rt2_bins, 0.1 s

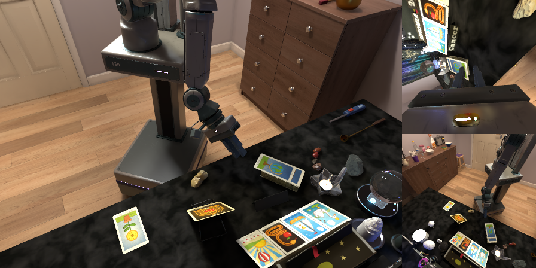R 410 489 69, 21 70 -68, -20 -65 -73, 20. Camera 980 528 692, -69 -20 -70, -29 96 0

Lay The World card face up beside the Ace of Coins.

0 123 135 125 135 126 131 209
